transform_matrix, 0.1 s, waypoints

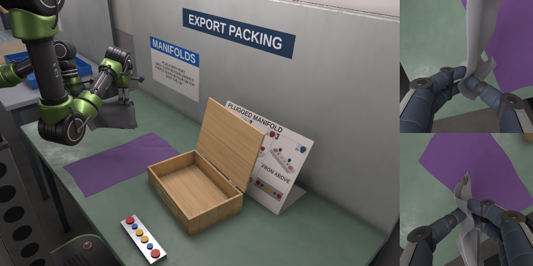R 415 -17 272, -1 7 -100, -67 -74 -4, 0, tips 0 -7 145, 12 9 146, -12 8 147. L 289 91 272, 35 21 -91, -56 -74 -38, 0, tips 0 6 144, 12 -6 146, -12 -7 146. Base. Camera -194 -1071 871, 60 60 -54, 71 -70 1
right matrix: 0.739 -0.674 -0.007 0.415 -0.672 -0.737 0.066 -0.017 -0.049 -0.045 -0.998 0.272; gripper: 0.000; thumb: 0.000 -0.007 0.145; index: 0.012 0.009 0.146; middle: -0.012 0.008 0.147
left matrix: 0.751 -0.560 0.349 0.289 -0.645 -0.736 0.207 0.091 0.141 -0.381 -0.914 0.272; gripper: 0.000; thumb: 0.000 0.006 0.144; index: 0.012 -0.006 0.146; middle: -0.012 -0.007 0.146
base: 0.000 0.000 0.000

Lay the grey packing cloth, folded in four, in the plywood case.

right matrix: 0.743 -0.670 -0.006 0.414 -0.668 -0.741 0.063 -0.016 -0.046 -0.043 -0.998 0.273; gripper: 0.001; thumb: 0.000 0.017 0.131; index: 0.012 -0.010 0.137; middle: -0.012 -0.012 0.137
left matrix: 0.752 -0.559 0.348 0.288 -0.643 -0.737 0.206 0.093 0.141 -0.379 -0.915 0.272; thumb: 0.000 -0.016 0.132; index: 0.012 0.011 0.138; middle: -0.012 0.010 0.138
base: -0.003 -0.056 -0.096
